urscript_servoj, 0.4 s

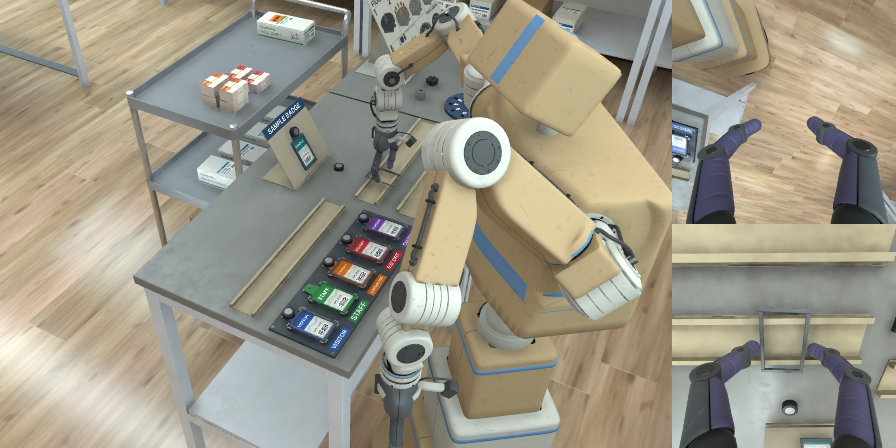R joints 83 98 -119 98 -53 -4 37, 165 -593 34, 0 0 -100, 63 78 0, 56, tips 0 -37 146, 0 36 147. L joints 139 -17 146 126 36 19 73, 324 332 226, 0 0 -100, 22 98 0, 53, tips 0 35 146, 0 -35 147. Torso joints 619. Base. Camera 492 925 1204, -9 -74 -66, -99 13 0
servoj([1.4443, 1.7126, -2.0808, 1.7180, -0.9300, -0.0710, 0.6542]) # right
rq_move(143) # right
set_thumb([0.000, -0.037, 0.146]) # right
set_index([0.000, 0.036, 0.147]) # right
servoj([2.4220, -0.2984, 2.5449, 2.1906, 0.6312, 0.3397, 1.2758]) # left
rq_move(147) # left
set_thumb([0.000, 0.035, 0.146]) # left
set_index([0.000, -0.035, 0.147]) # left
set_torso([0.619])
set_base([0.000, 0.000, 0.0000])

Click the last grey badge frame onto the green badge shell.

servoj([1.4376, 1.7079, -2.0911, 1.7162, -0.9108, -0.0723, 0.6566]) # right
rq_move(142) # right
set_base([0.000, 0.000, -0.0004])
